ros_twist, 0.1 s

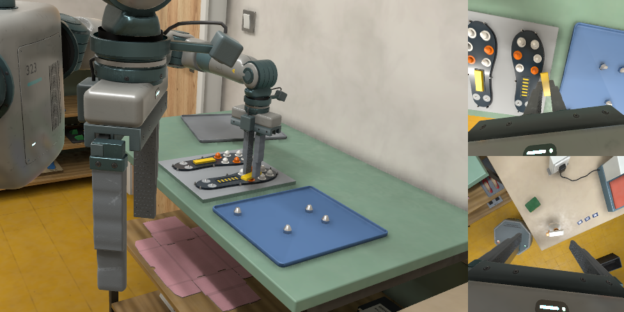R 393 -455 321, 0 0 -100, 0 -100 0, 128. L 520 380 63, 1 0 -100, 79 -61 0, 19. Base. Camera 503 -921 595, -2 93 -36, 100 5 7

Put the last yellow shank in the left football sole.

right_twist: {linear: {x: 0.000, y: 0.000, z: 0.000}, angular: {x: 0.00, y: 0.00, z: 0.00}}
right_gripper: {position: 0.128}
left_twist: {linear: {x: -0.161, y: 0.088, z: -0.033}, angular: {x: -0.01, y: -0.01, z: -0.81}}
left_gripper: {position: 0.000}
cmd_vel: {linear: {x: 0.000, y: 0.000}, angular: {z: 0.00}}
